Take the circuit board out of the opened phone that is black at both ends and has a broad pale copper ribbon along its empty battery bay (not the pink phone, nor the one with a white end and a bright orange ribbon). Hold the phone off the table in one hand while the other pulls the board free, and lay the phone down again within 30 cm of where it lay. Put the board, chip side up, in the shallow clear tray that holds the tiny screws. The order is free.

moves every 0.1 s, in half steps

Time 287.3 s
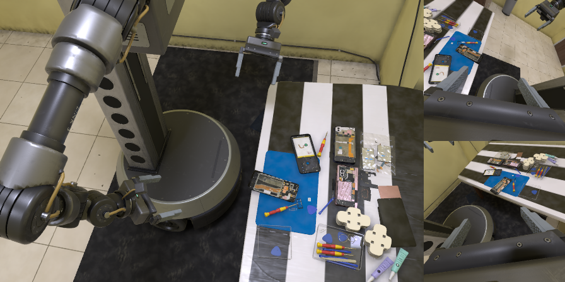C557 R453739363565562544553504415110e410638311 L516733461475559423403479516110e499694564

R500502500 L500502500500500500494
R520504509499506502500 L506500491503494503500
R550508523498516506496 L514496479508484510486
R577514537497526510500 L521492466512478516500
R591516540497530512494 L524490463514474516493
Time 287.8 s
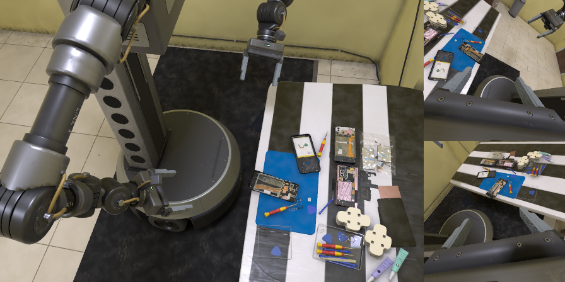C557 R464741369567565535542505409104e410641312 L520732457479562424404472503090e501695561

R594514543498532514500 L527488460516472517500
R594514543498532514497 L525490461516470519492
R595514546496532514500 L525488459516470519500
R596516544496532514500 L525488459516470517493
R594514545496532514500 L527488460516470517500e549486457
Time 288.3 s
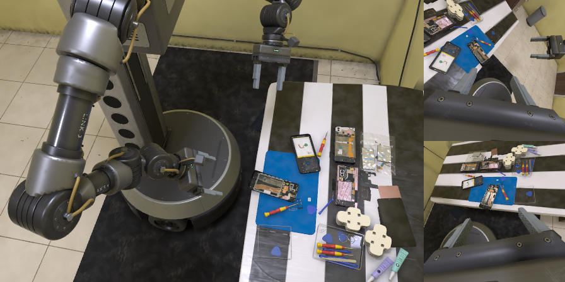C557 R488744380566574514514506401101e411661321 L526728446488569429412459475074e507696549

R594514543497532512496 L527490462516472519492e557476463
R594516545497532512500 L527490462516472519500e562470461
R594516543496534514500 L525490461516470519493e563468457
R592516543496534514500 L525490461516470519500e562464454
R592516545496532514496 L524488463516470519494e561460450
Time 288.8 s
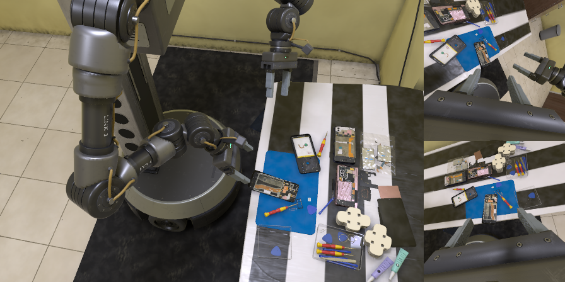C557 R511747391559580494485504401093e421690343 L533725437493577437430451448053e521689539

R588520544498530514500e599586619 L524488465516472517500e559456447
R581524540499528512500e629558590 L521490466514474516496e555456448
R567528530497522510500e620528554 L518494470513478514500e547458455
R547534519498516506500e579510531 L515496475510482511500e537464462
R527530507e538502514 L508496484506488508500
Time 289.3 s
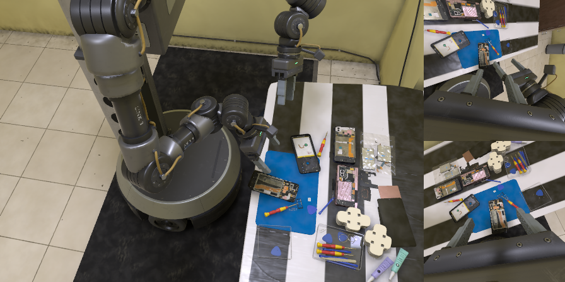C557 R528753399550585482466500406093e445703364 L537723429495583444448450431049e533680528

R510518503499504502500e514500502
R502506499e507498498
R501502498500500500500 L502502501
hold
R501504498 L500504500
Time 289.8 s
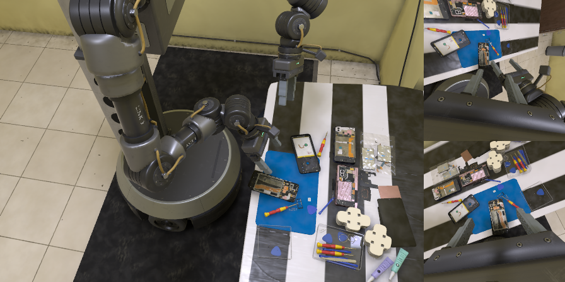C557 R528754399549585482465500406093e446703364 L538723429495583445449450430049e534679526

R500512500e505508497 L500510500e502504499
R500524500e505522497 L500524500e504518499
R500540500e505536497 L500538500e505534497
R502552499e498544499 L500552500e501544498
R501560498e493548502 L500558500e498548499
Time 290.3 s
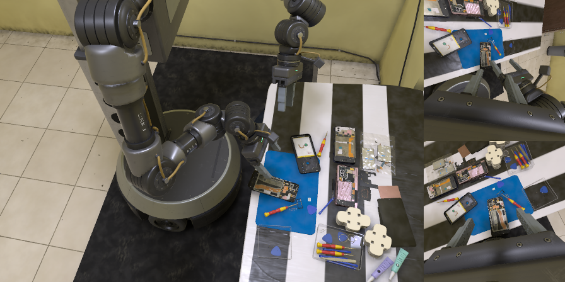C557 R529763399549585482465500406093e446710365 L538731429495583445449450430049e534685526

R500558500e496546501 L500556500e498546499
R500552500e501544498 L500550500e501544498
R502546499e503544497 L500546500e502542499
R501546498e503544497 L500548500e502542499
R500546500e505544497 L500546500e502542499
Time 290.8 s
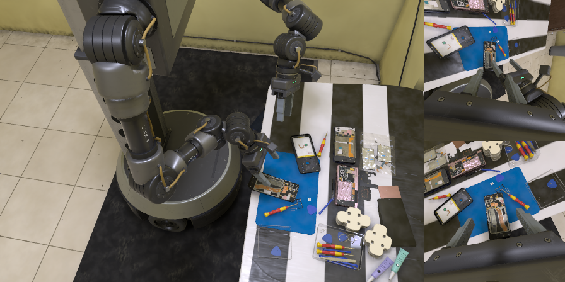C557 R528775399549585482465500406093e445721365 L538743429495583445449450430049e534697526

R500546500e505544497 L500546500e503542497
R502548499e503544497 L500546500e502542499
R501548498e503544497 L500546500e502542499
R501542498e510542494 L500540500e505538497
R500528500e517534490 L500528500e509530496
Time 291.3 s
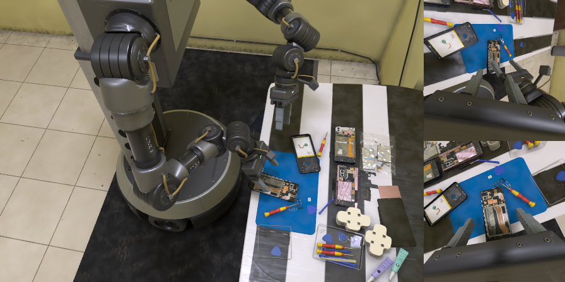C557 R528785399549585482465500406093e445732365 L538754429495583445449450430049e534708526

hold
hold
hold
hold
hold
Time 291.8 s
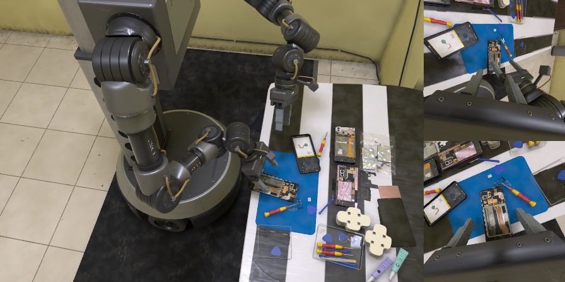C557 R528786399549585482465500406093e446735364 L538754429495583445449450430049e535710526

R504524499e494500500
R509542498500500500497e489502503
R509552498
R509552498501500498500
R506546500501500498497
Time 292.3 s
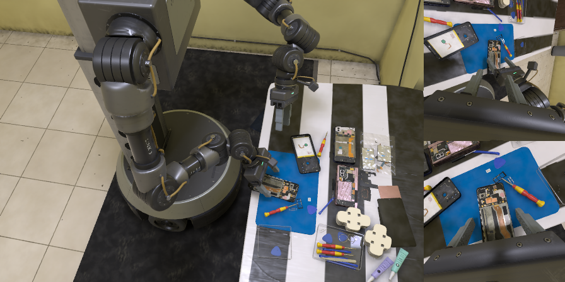C557 R530795399550585481465500406090e444736367 L538754429495583445449450430049e534710526

R504538499
R504528499
R502520499
hold
R501508498
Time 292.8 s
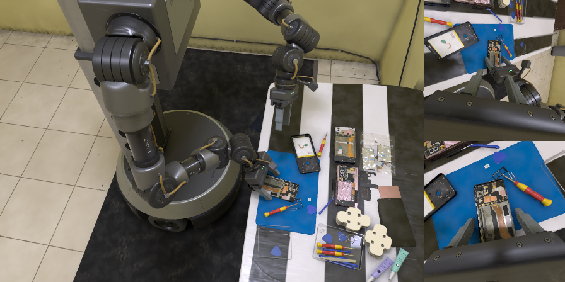C557 R531800399550585481465500406089e443737369 L537754429495583444449450430049e534710526

hold
hold
R501504498
R501498498
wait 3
R499502502500500500460
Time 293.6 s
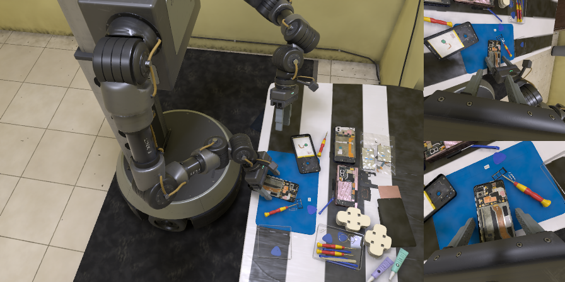C557 R531799399550585481465500406089e443737369 L538754429495583444449450430049e534710526

R500502500500500500460
R500502500500500500460
R501502498500500500460
R500502500500500500490
R500502500500500500490
R500502500500500500490
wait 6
R502504501
hold
hold
R500504500
hold
hold
R500504500500500500510
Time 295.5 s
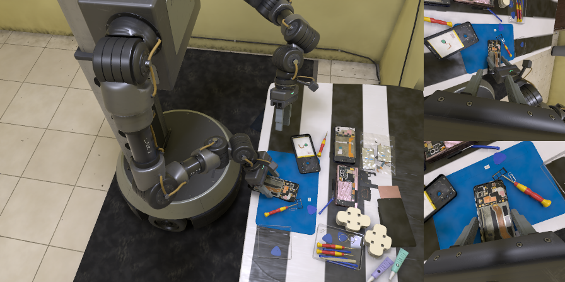C557 R531799399550585481465500406072e443736369 L538754429495583444449450430049e534710526

R500504500500500500508
hold
hold
hold
R500502500
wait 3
R500502500500500500460
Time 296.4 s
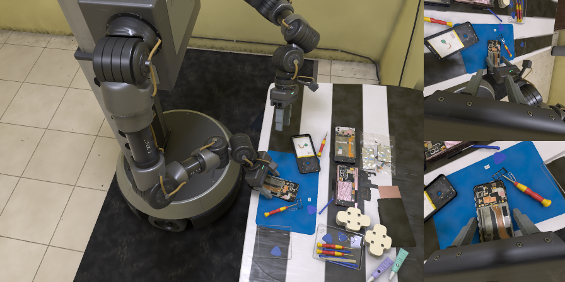C557 R531799399550585482465500406080e443737369 L538754429495583445449450430049e534710526

R500502500500500500460
R500502500500500500460
R500502500500500500490
R500502500500500500490
R501502498500500500490
hold
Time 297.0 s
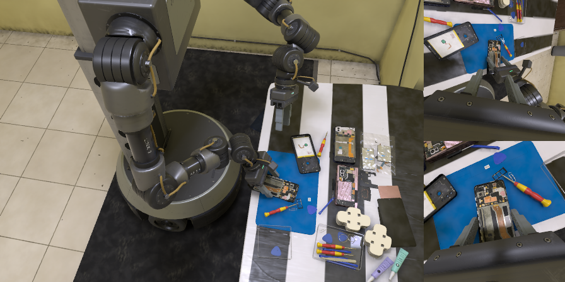C557 R531799399550585482465500406072e443736369 L538754429495583444449450430049e534710526

hold
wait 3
R500490500
R500474500 L499502498502498501495
R502452499498500499500 L502506486503494505500e511486480
R501440498496498501500e550478451 L503512472506488508489e519476468
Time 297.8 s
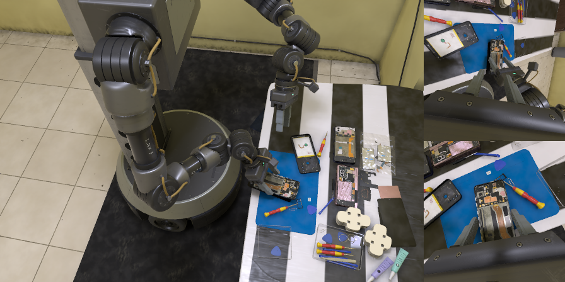C557 R531792399550584481465500406072e444736366 L538755427495584446452450428038e535710525

R495446497493496502500e566470445 L506514470508486508500e516478463
R491464494491494504500e574470453 L505510474506488508500e509486465
R489474495489494503500e586466463 L503510480506488508500
R492474500489492503500e617454465 L503510480505490505500
R492476498489492503500e643434467 L504510478505490505493
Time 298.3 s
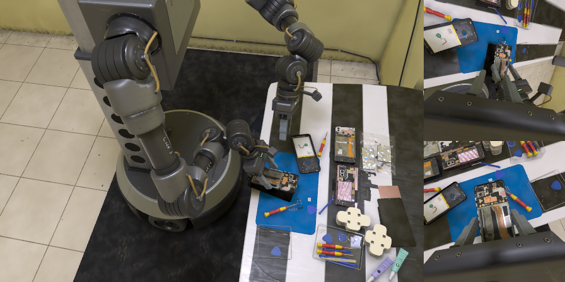C557 R529783399550584478470492405072e463728356 L539757421495586450463451421038e537707516

R490480497488492505500e661414476 L503512474506488508500
R490482485484492506500e656402487 L503512472506488508500
R489480480482492506500 L502514469506486508500
R489478480480492505500 L503520464506486508495
R486476484480490507500e576430503 L503530449508484510500
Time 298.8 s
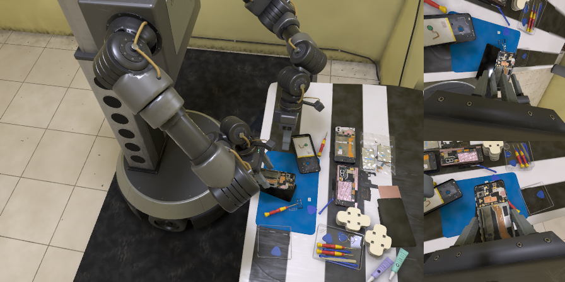C557 R526777396549582469478477405072e497707353 L540761413494589454476454414026e536705506

R485476486480488507500e552444499 L501540440510484511500
R486480490482490506500e535460499 L499544442506488508500
R491486494487492503500 L496542451503492503500
R497494497 L495536464
L496526476
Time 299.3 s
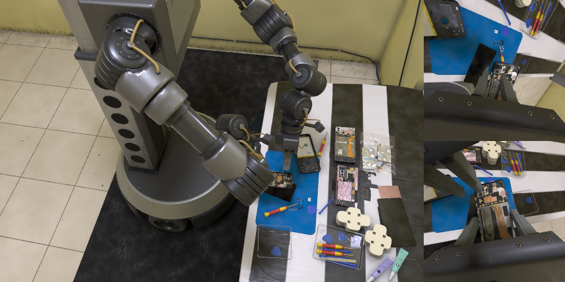C557 R523773394548580464486466407072e505698353 L539770401493590457486457411026e531704491

R500502500
L499506496
hold
hold
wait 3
L500504500
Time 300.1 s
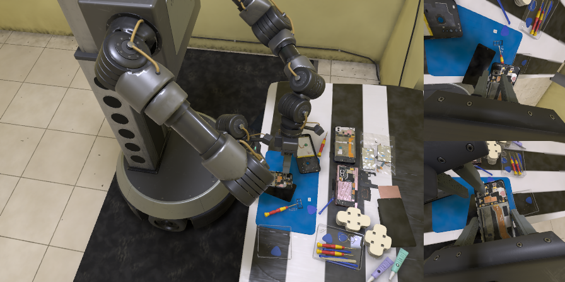C557 R523773394548580464486466407072e505698353 L539771399493590457485456411026e530704489

hold
hold
hold
L501512496
L500522492502500499500
L499524489
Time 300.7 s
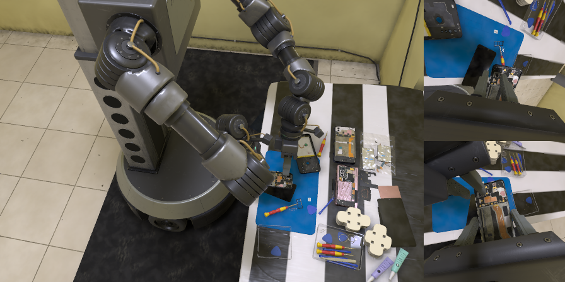C557 R523773394548580464486466407072e505698353 L539774399493590458485457411026e530704488

L498520491
L499516496
L499510498
hold
L501504498500500500474
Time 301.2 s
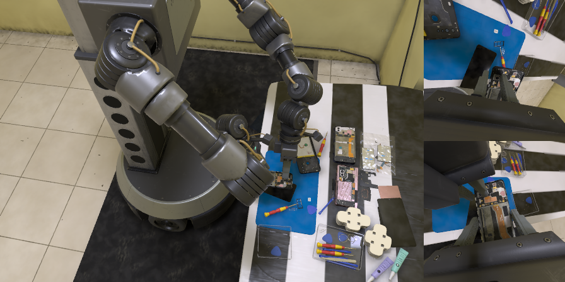C557 R523773394548580464486466407072e505698353 L539776397493591458485458411026e528704486

hold
L500502500498500499500
hold
L499502502498500501500
L500502500498500501500
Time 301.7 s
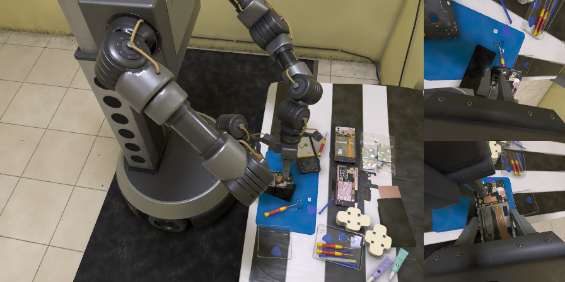C557 R523773394548580464486466407072e505698353 L539776397493590457486456411018e528704486

hold
L499502502496500501500
L499502502494500500500
L499502502494500500500
L500500500494502500510
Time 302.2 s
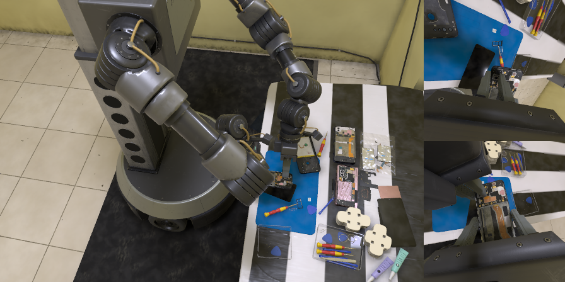C557 R523773394548580464486466407072e505698353 L539776397493588453486453413018e528706489

L500502500496502501504
hold
R500500500498500499500
hold
hold
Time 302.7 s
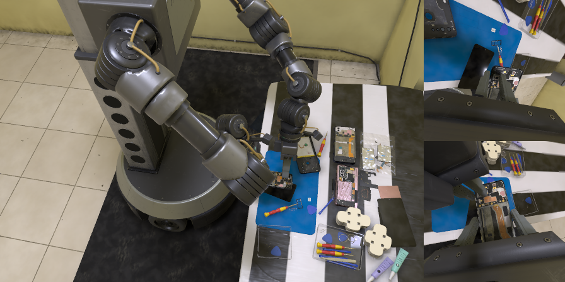C557 R523773393548580463486466407072e505698354 L539776397492587452486451414022e528706490

L502502501502500499500
R502502501 L503496503511500497500
L503492503519500497495
L505492497524500496500
L502496494521500497500
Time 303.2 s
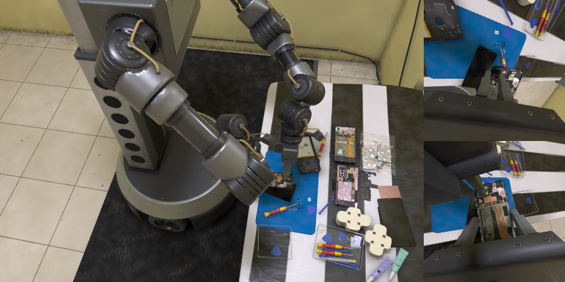C557 R523773393548579463486466407072e506698354 L539775397494593463484463408017e529702483

L500498494
L501500498504500499500
hold
hold
hold
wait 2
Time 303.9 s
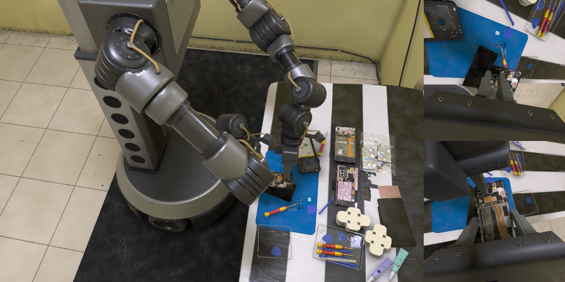C557 R523773394548579463486466407072e506698354 L539774397495594467484466407017e528699479

L501506498499500502500
L500510494
L500510494499500502500
hold
L501504498
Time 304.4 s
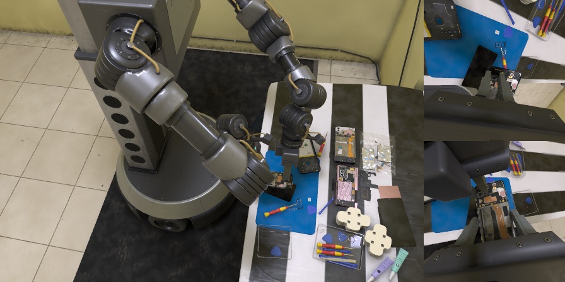C557 R523773393548580463486466407072e505698354 L539776396493594467485466407017e527698477

hold
L500504500500500500483
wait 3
L500502500
hold
hold
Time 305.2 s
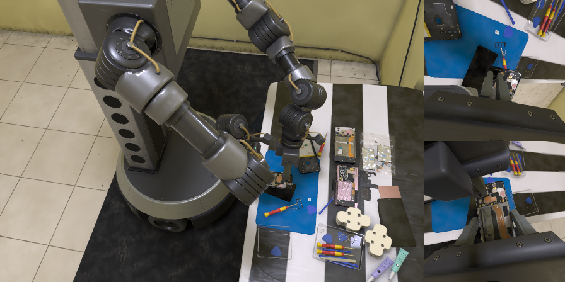C557 R523773394548580463486466407072e505698354 L539776396493594467485466407009e527698477

hold
L500498500
L501494502
L501490504
R500502500 L502486507
L505470514500502500500
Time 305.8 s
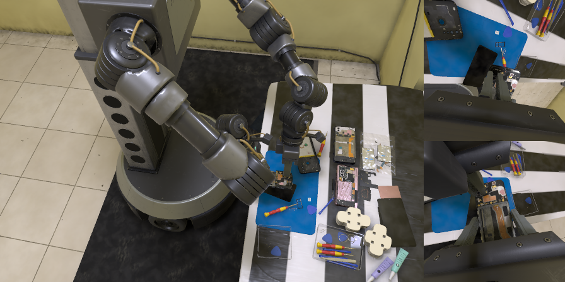C557 R523773393548579463486466407072e506698354 L540773397493594467485466407009e528698478

R498504499 L508458525501504498500
R492514500502502501500e486508490 L509464546502514492500
R487528501507504498500e472520482 L512482565504524485500
R498536506514508493500e451534475 L514500574505530481500
R515538514523512492500e430548473 L513510576508530479500
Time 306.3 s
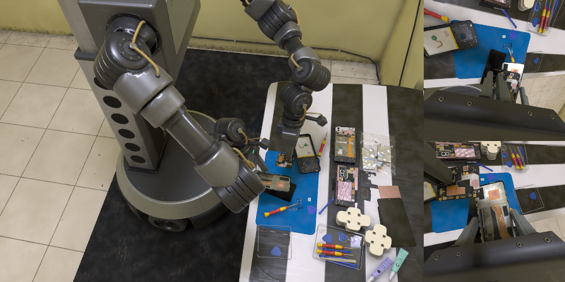C557 R523778394549581466481472406072e500703351 L542767411499595470466471411009e535699491

R526538519528514489500e406566479 L512514571507530481500
R530536520528514487500e383578488 L511514567507528481500
R533538515524514488500e366582500 L511512561505526483500e526490552
R530546510520514489500e367574510 L508512556504524485500e526486550
R526552505517512490500e389556520 L510512556504524485500
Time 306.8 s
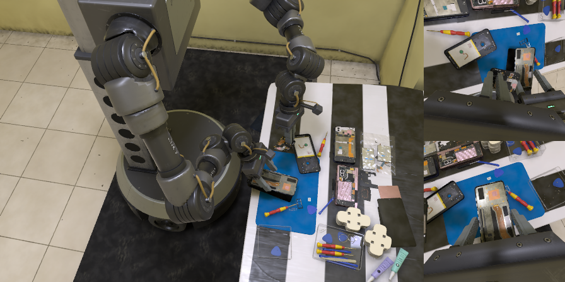C557 R529787398552582476469492405072e470722350 L545769426507596474444482419009e540699505

R517556505515508491500e424538523 L511512561505526483500
R509558504 L513512568507528481500
R503548503 L512512565507528483500
R500532500 L511512559504526485500
R500518500502500501500 L508512550504522486500
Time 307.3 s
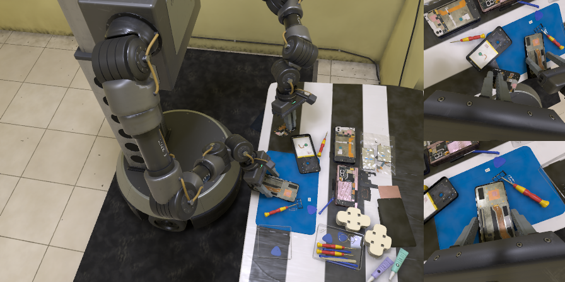C557 R531799399554582480465500406072e458729355 L548772443516596475424496435009e543699519

R499508502502500501514 L506508539503516488500
L503506521
hold
hold
hold
hold
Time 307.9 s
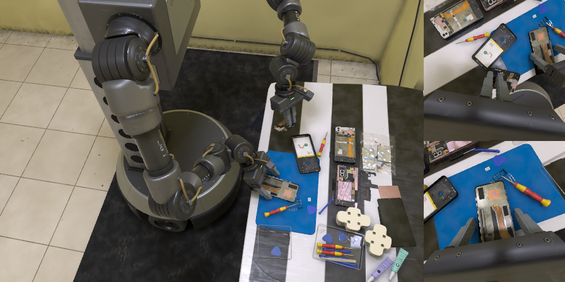C557 R531799399554582480465500406086e457729355 L548773446518595476420500440009e543699524

R495470503
R492438508498498499500
R492424523495486495500
R493432535492474492496e587464486
R496450540490466491500e582470501
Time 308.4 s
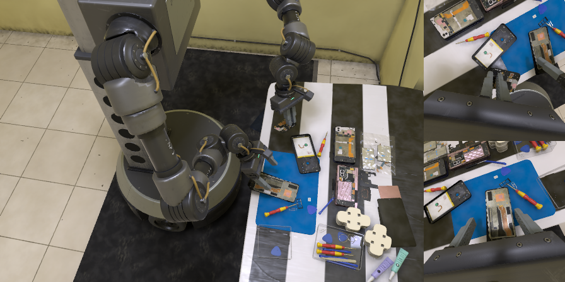C557 R529786403558580483473499404086e468723351 L548773446518595476420500439009e543699524

R499466541490464491494e567478512
R504476540488464489500e550486513
R505480543488464489500e535490515
R505482545490464489500e524492510
R505482545490464489495e521494508
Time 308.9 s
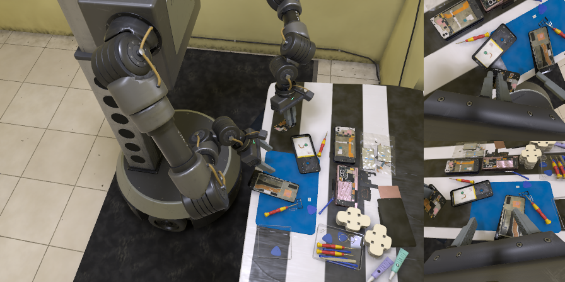C557 R529778414568573496504491400080e479720354 L548773446518595476420500439009e543699524

R502482546490464489500e517494505
R503482544491464487500e518490503
R501482544490464489500
R500482546490464489496
R504482549490464489500
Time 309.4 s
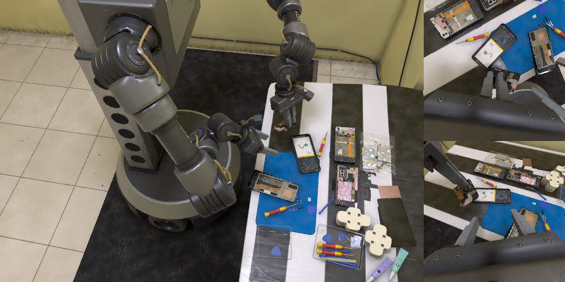C557 R530774424573567511530482406070e484718354 L548773446518595476420500439009e543699524

R508484550490464489497
R513488551490464489500
R521494553492466490500
R533504548494476492500
R543512540497486497500e545474516
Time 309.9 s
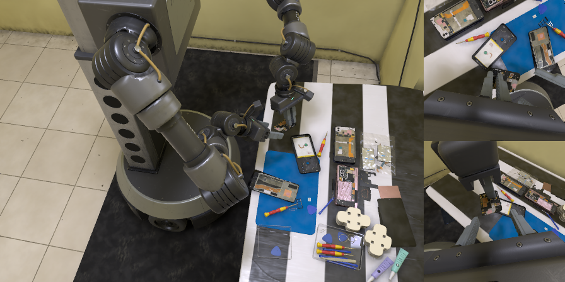C557 R533770437574562528554471421068e492713356 L548773446518595476420500439009e543699524

R539514531498492499500
R528514518
R513510507
hold
hold
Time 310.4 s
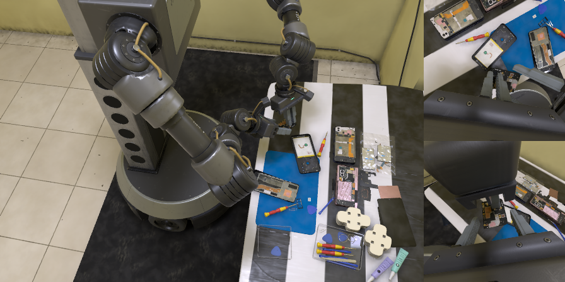C557 R540773442573561530558469424068e497711358 L548773446518595476420500439009e543699524

R500502500500500500478
hold
hold
hold
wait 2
R500502500500502500494
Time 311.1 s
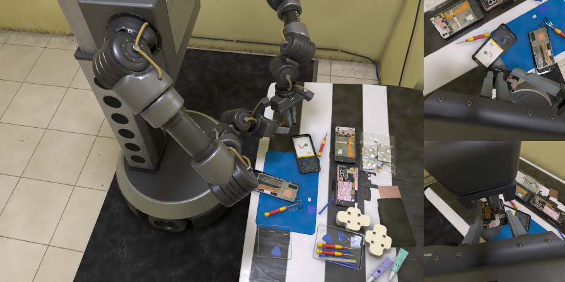C557 R540773442573561530558469425051e497711358 L548773446518595476420500439009e543699524

hold
hold
hold
L500502500500500500511
hold
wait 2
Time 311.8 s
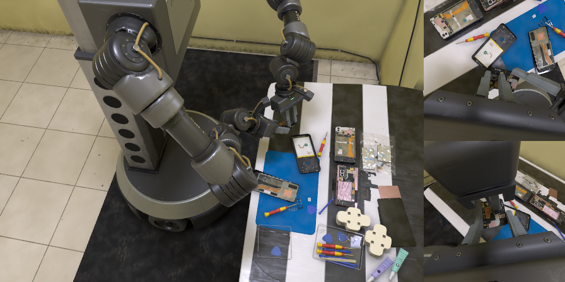C557 R540773442573561530557469424051e497711359 L548773446518595475420500440020e544699524

hold
hold
L501494504
L499480510
R491502494 L496468530501500498508
R478502482 L489462557e526456544
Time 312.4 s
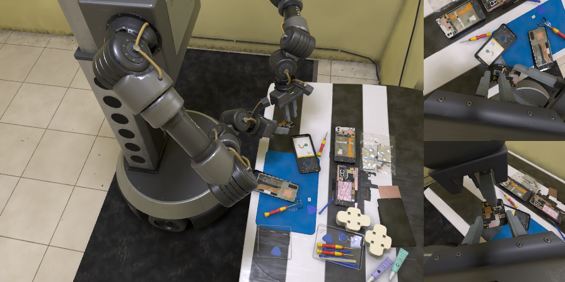C557 R540773442573561530557469424051e496711358 L548769449519595475420500440020e545697526

R467506460504506501500 L485460579500500500516e533436563
R467512436508518500500 L483460587e534426569
R474520417510530501500 L485468581501500502504e522440566
R482524411512536501500 L487474567
R490526413514538504500 L490484545
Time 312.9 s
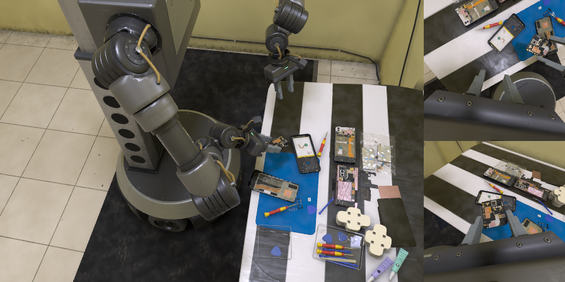C557 R533776424577561519541476412051e486715351 L544759469519595476420500440040e550684542

R492526413514538504500e460504471
R492526411514538504500e464502472 L500500506500500500500
R490526411514536502500e458502470 L500502500
R490526411514538502500e444506469
R488524412514538504500e444502471
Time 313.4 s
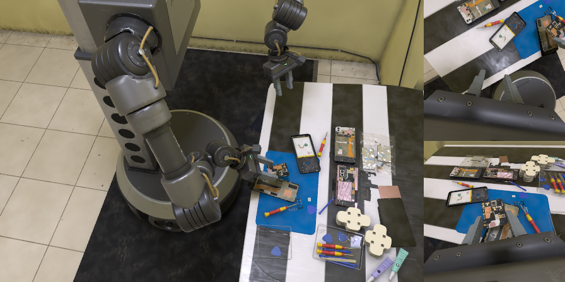C557 R530782402579562501510489401051e474716344 L543758470519595476420500440040e550683545

R488526412512538503500e456498472
R489524416512536503500e470492473
R490522427512532503500e477490477
R492520436510526503500e481488478
R493514457506518502500e488492484
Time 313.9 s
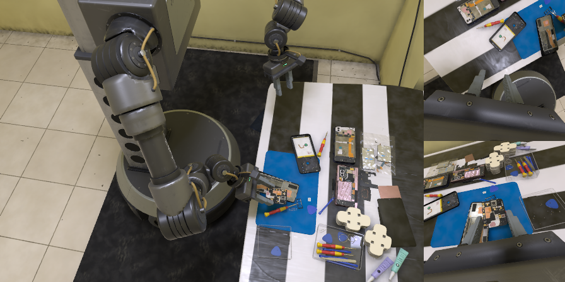C557 R528787383576564486483499401051e466714338 L543758470519595476420500440040e550683545

R497508479
hold
R500502500
R500502500500500500500
R499502498
R495504480500498500500
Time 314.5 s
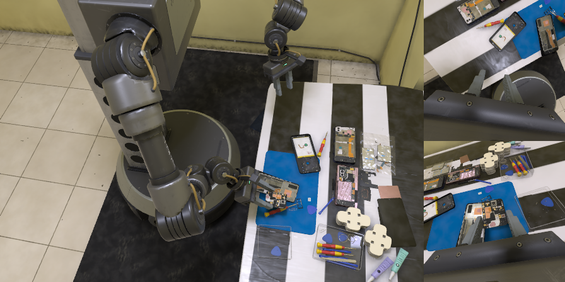C557 R528788381575564485481499402051e465714337 L543758470519595476420500440040e550683545

R492504459500496500500
R491504440500494500500
R489504431500494500500
R486504428500492500500
R486506428500492500500e481448454
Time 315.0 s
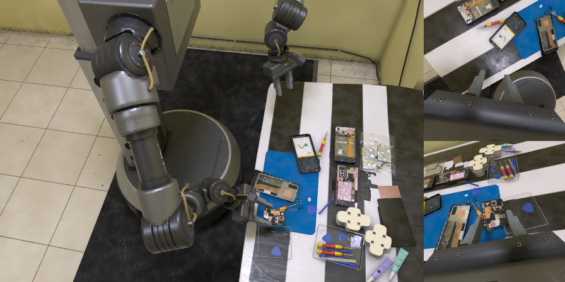C557 R525788367576564488486499401051e460705327 L543758470519595476420500440040e550683545

R486506428500492500500
R488510429500494500500
R489524439500494500500
R493536457
R495542478
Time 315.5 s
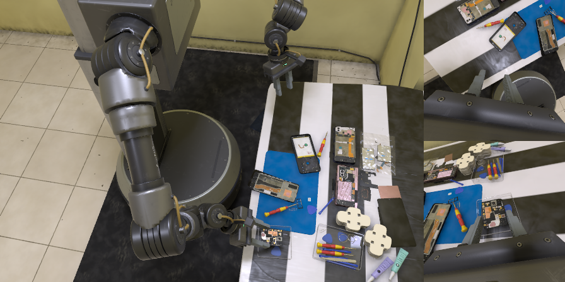C557 R523792351577564493491499400051e457698321 L543758470519595476420500440040e550683545

R498540491
R498532499
R500520500499500502510
R500512500500500500507
R500506500500500500500
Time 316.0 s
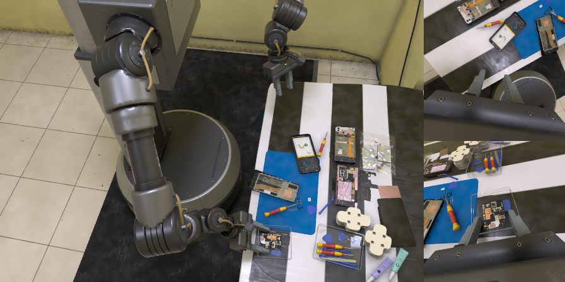C557 R522799350576564493491499400060e457702323 L543758470519595476420500440040e550683545

hold
hold
hold
R498484499
R496464501500500500504
R486442507
